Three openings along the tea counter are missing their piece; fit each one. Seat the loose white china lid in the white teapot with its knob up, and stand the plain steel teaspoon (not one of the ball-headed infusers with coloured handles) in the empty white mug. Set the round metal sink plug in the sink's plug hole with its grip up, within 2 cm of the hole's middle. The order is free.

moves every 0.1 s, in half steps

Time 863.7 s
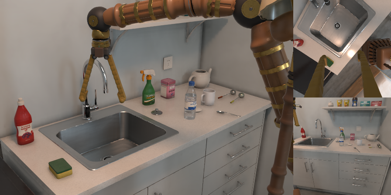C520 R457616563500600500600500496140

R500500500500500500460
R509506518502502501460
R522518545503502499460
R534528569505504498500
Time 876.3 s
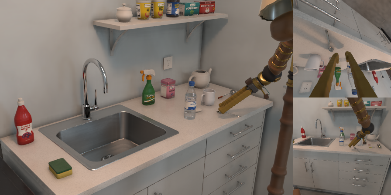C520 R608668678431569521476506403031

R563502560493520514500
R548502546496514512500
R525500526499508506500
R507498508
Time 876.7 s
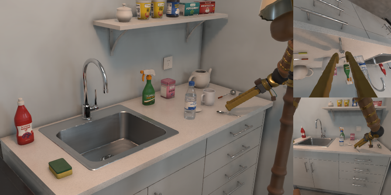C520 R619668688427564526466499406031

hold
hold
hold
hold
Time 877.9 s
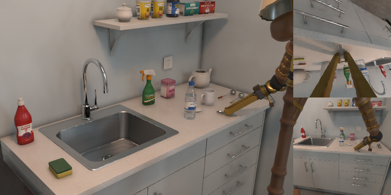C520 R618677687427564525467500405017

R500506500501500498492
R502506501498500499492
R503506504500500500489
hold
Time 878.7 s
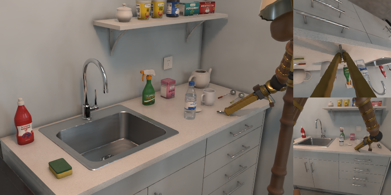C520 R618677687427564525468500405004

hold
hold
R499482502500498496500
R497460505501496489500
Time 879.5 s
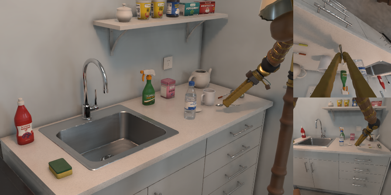C520 R615664691441579518480507402004

R483456523503484468500
R483456523503484468500
R485456524503484468500
R483456523502484470500
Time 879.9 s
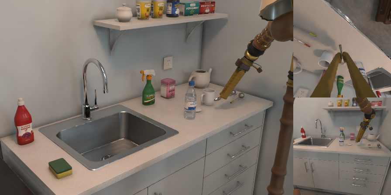C520 R612655697460591513495512401004

R483456523502484470500
R484458526505482469500
R482462529505482469500
R483464532503484468500
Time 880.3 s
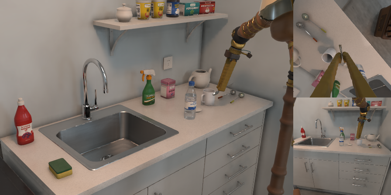C520 R608646703481598511511514402004

R483468536503484468500
R481474540503484468500
R482480543503484468500
R483484545503484468500
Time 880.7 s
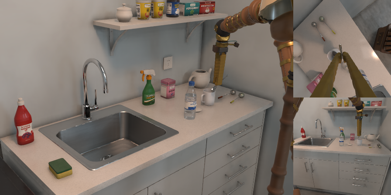C520 R605641712504599512527510404004

R481488549503484468500
R481494549504482466500
R481498549506482467500
R482502547505484469500
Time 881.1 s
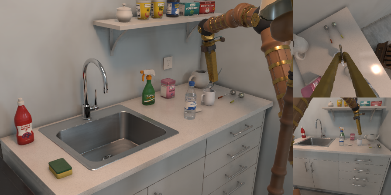C520 R600639723525595516541504409004

R486502540505486473500
R490502531504490479500
R493502517501494489500
hold
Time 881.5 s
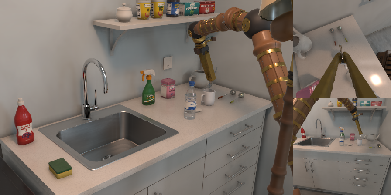C520 R599640728536591518546499411004

hold
R499500497502500501500
hold
R500498500
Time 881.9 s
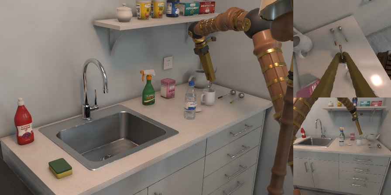C520 R599640728536591519547500411004

R500502500
R501522498
R499542497
R499554497
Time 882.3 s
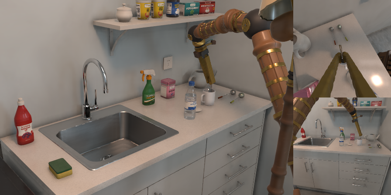C520 R599646728536591519546500411004

R499556497
R500554500
R500546500
R500530500
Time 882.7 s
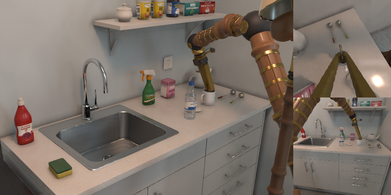C520 R599657728536591519546500411004

R501514498500500500500
R500504500
hold
hold
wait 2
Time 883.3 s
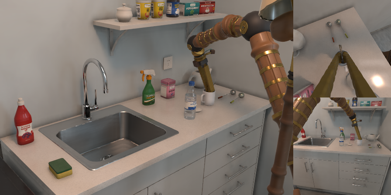C520 R599659728536591519546500411004

R500498500500500500510
R500498500500500500506
hold
R500498500
hold
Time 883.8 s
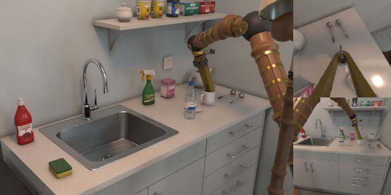C520 R599658728536591519546500411012

hold
hold
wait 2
R496470495
R488446489501502498530
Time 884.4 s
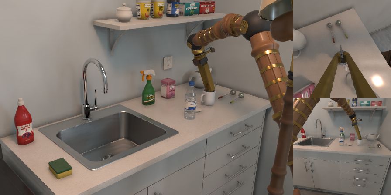C520 R598654727536591519546500411012

R467460469503508490500
R446496447506514480500
R438510434509518473500
R437514431510520472500
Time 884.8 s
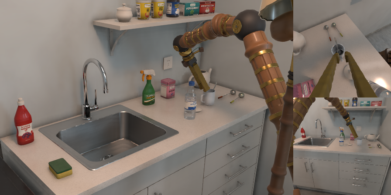C520 R586652716551584520536499407029

R442528434509520473500
R451540438509520475500
R464542447507518479500
R477536463504514484500
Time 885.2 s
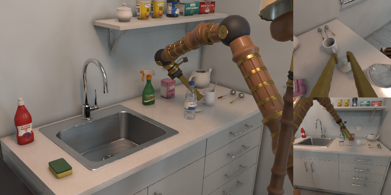C520 R577659704566573517525501403042

R490520481
R497506494499502497500
R500500500
hold
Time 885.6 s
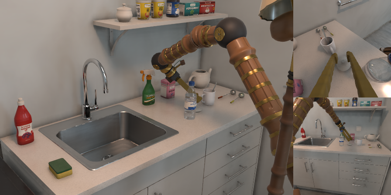C520 R576662702569571516522500402042

R500502500500500500497
R500520500
R499536502500500500494
R500538500
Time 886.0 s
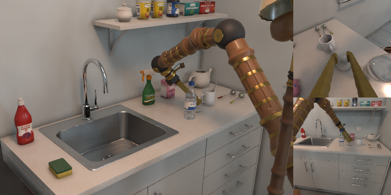C520 R575667702569570516522500402042

R501528498499500502488
R500520500
R500514500
R498506499500500500500
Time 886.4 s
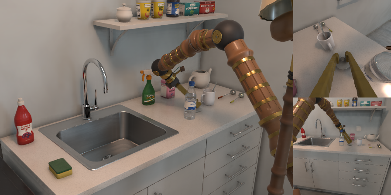C520 R576672702569571515522500402030

hold
hold
R502500501500500500470
hold
hold
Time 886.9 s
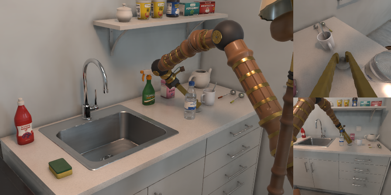C520 R576672702569571515522500402030

hold
hold
hold
hold
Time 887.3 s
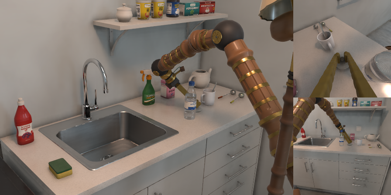C520 R575672702569571515522500402018

hold
hold
hold
R494472508500496500500
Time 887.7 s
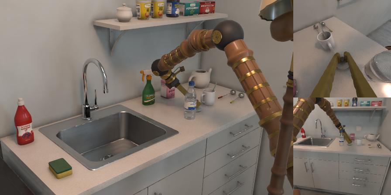C520 R575672702569571515522500402018

R485444519500490500500
R472432542500480500500
R459436565500472500500
R459440578502470501500
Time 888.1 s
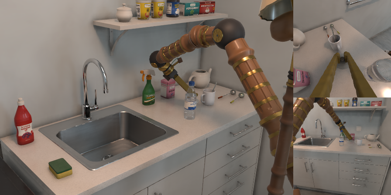C520 R570659711566571524535499406018

R469444585503468499500
R484448591503466499500
R500452595503466499500
R514456598504466500500
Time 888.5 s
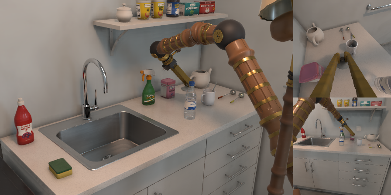C520 R566647731559571538555499417018

R526462597504466500500
R533466596502466501500
R536468595502466501500
R539470597502466501500
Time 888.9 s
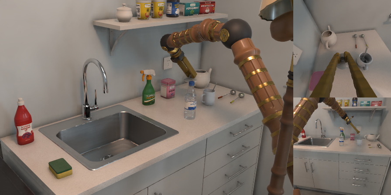C520 R572640752548572551574499432018

R538474599504466500500
R537480598504466500500
R536486600502466501500
R538490601502466501500
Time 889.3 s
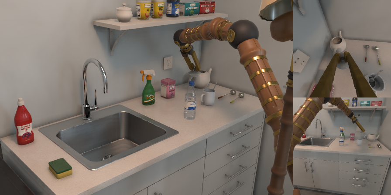C520 R580635773534572561588499452018

R538494601504466502500
R536500600504466502500
R538508601504468500500
R538510601504468500500
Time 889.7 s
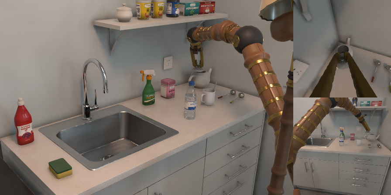C520 R587635792520572567596499472018

R538512596504468502500
R532508582504472502500
R526506563504478502500
R515504535
